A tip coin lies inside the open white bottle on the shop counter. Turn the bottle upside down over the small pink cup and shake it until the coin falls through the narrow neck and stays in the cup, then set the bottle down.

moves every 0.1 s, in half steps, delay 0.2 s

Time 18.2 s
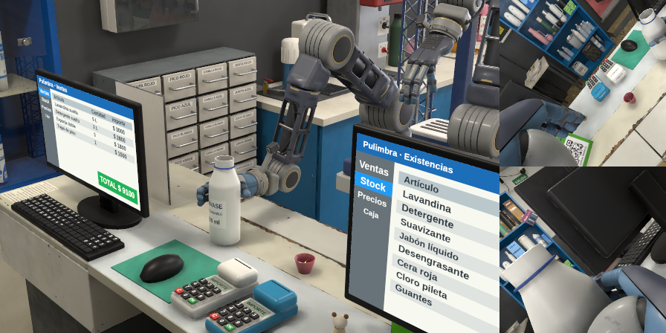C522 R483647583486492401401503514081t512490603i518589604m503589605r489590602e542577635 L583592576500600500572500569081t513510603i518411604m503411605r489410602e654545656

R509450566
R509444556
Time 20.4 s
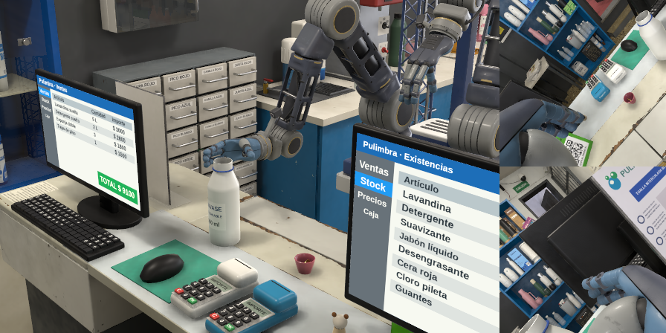C522 R485633599486492401401503513081t512490603i518589604m503590605r489590602e546564648 L583592577500600500573500569081t513510603i518411604m503411605r489410602e654545656

done
